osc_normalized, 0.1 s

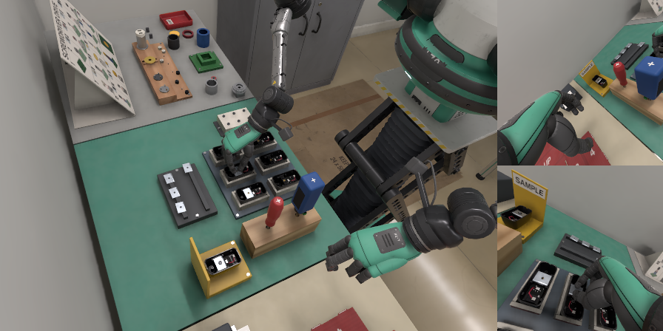R 485 -123 835, 3 17 -98, 99 -14 1, 0, tips 15 37 124, 17 56 126, 7 45 63, -10 43 56, -22 42 51. L 439 247 998, -1 -3 -100, -97 26 0, 54, tips 15 -12 124, 23 -81 125, 6 -81 126, -10 -40 66, -21 -40 59. Base. Camera 775 337 1584, -35 -49 -80, -89 45 11

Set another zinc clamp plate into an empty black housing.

[0.003, -0.004, 0.000, 0.000, 0.000, 0.000, 1.00, 0.000, 0.000, 0.000, 0.000, 0.000, 0.000, 0.000, 0.000, 0.000, 0.000, 0.000, 0.000, 0.000, 0.000, 0.000, 0.000, 0.000, 0.000, 0.000, 0.000, 0.000, -0.12, 0.000, 0.000, 0.000, 0.000, 0.000, 0.000, 0.000, 0.000, 0.000, 0.000, 0.000, 0.000, 0.000, 0.000, 0.000, 0.000, 0.000, 0.000]
